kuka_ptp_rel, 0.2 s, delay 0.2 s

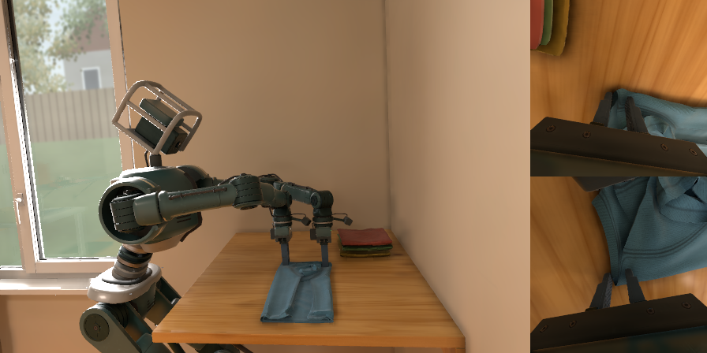R joints 97 -11 -107 73 -81 82 -98, 416 110 15, 4 -12 -99, 0 -99 12, 24. L joints 85 23 -90 73 90 -81 -130, 550 89 15, 1 -12 -99, 1 -99 12, 24. Torso joints 270. Base. Camera 569 -1199 451, -16 98 -11, 99 15 -6

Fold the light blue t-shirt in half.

R: PTP_REL {A1 -0.11, A2 -0.03, A3 -0.08, A4 -0.07, A5 -0.07, A6 -0.08, A7 -0.02}
R: GRIP(14.4)
L: GRIP(14.2)
